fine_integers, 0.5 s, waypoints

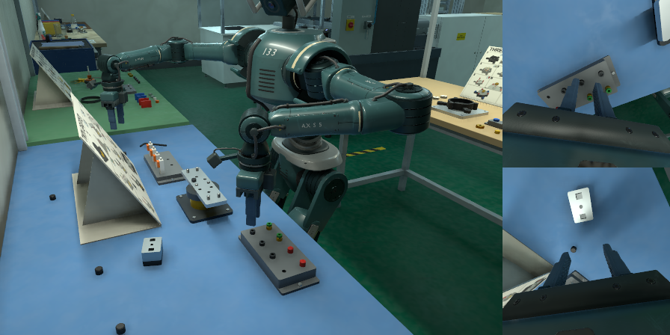R 523 -338 107, 1 1 -100, -50 -87 -1, 58. L 339 419 96, 1 0 -100, -64 -77 0, 26. Base. Camera 660 1094 556, -38 -82 -42, -91 42 1
52265,-33797,10675,-30267,8093,-52,5846,33918,41851,9616,-29544,10648,-132,2610,0,0,0

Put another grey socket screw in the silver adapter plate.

52239,-33782,10703,-30272,8094,-53,5846,32527,48432,7323,-31404,305,-126,2610,-12,11,-2
